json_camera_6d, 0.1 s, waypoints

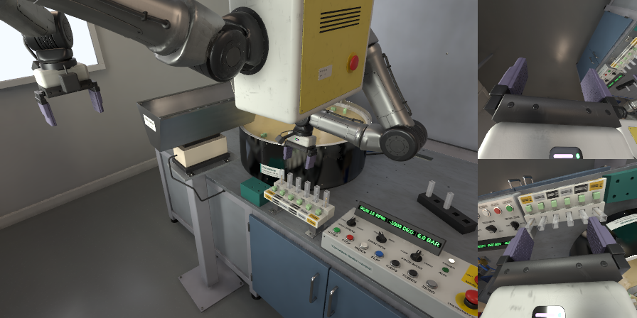R 222 4 1142, -6 92 39, -65 -33 68, 94. L -376 -107 704, 6 87 48, 72 -37 59, 94. Base. Camera 858, -6 -87 -48
{"right": {"position": [0.222, 0.004, 1.142], "rotation": [-0.756, 0.214, -0.618, -0.652, -0.330, 0.683], "gripper": 0.094}, "left": {"position": [-0.376, -0.107, 0.704], "rotation": [-0.694, -0.313, 0.649, 0.718, -0.371, 0.589], "gripper": 0.094}, "base": [0.000, 0.000, 0.000]}

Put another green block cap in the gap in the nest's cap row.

{"right": {"position": [0.221, -0.005, 1.144], "rotation": [-0.736, 0.070, -0.674, -0.654, -0.332, 0.680], "gripper": 0.094}, "left": {"position": [-0.376, -0.107, 0.704], "rotation": [-0.694, -0.312, 0.649, 0.718, -0.371, 0.589], "gripper": 0.094}, "base": [0.000, 0.000, 0.000]}
